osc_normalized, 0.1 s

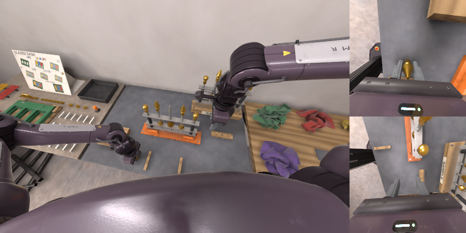R 364 -202 1142, 0 0 -100, 95 -31 0, 43. L 329 195 874, 1 0 -100, 95 -30 1, 27. Base. Camera 126 -8 1580, 55 -6 -83, -11 -99 0

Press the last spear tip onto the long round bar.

[0.000, 0.000, 0.000, 0.000, 0.000, 0.000, 0.23, 0.000, 0.001, 0.061, 0.000, 0.000, 0.000, 1.00, 0.000, 0.000, 0.000]
